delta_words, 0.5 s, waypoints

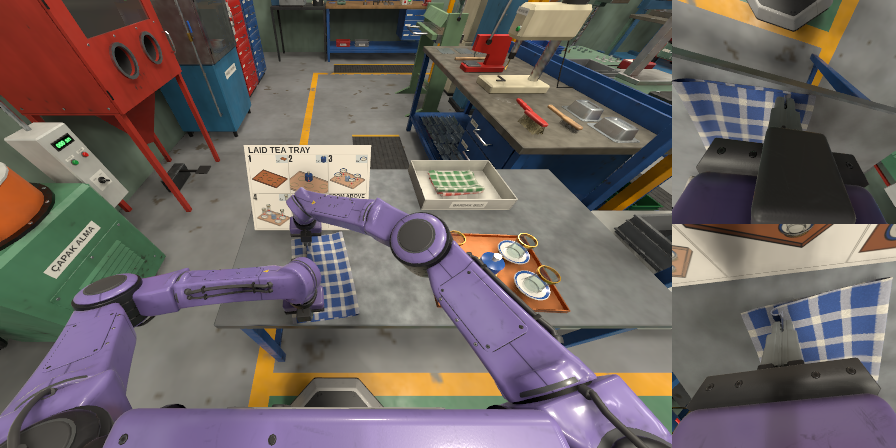R -99 634 454, -6 99 13, 100 5 9, 3. L -77 635 210, 0 100 1, -100 0 -8, 2. Base. Head 0 50. Camera 1462, 0 77 64, 100 0 0

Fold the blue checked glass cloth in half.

R left 14 down 12 near 1 ccw 3 tipleft 3 open 2 L left 6 down 12 tipnear 1 ccw 3 close 2 B500500500
